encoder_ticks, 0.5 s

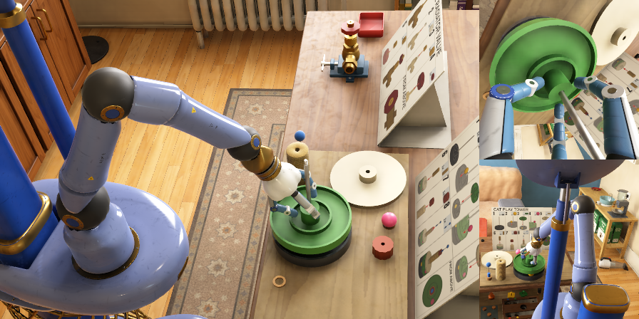R joints -4 21 29 126 -58 16 62, 463 221 123, 44 16 -88, 82 32 47, 53, tips 0 -35 146, 30 18 146, -30 17 147. Torso joints 529. Base. Camera 796 -711 1311, -32 62 -71, 93 33 -13
1999,2286,2379,3476,1385,2233,2755,53,0,-35,146,30,18,146,-30,17,147,529,0,0,2048

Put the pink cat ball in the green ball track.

2179,2220,2564,3446,1648,2328,2473,52,0,-34,146,30,18,146,-29,17,147,529,0,0,2048
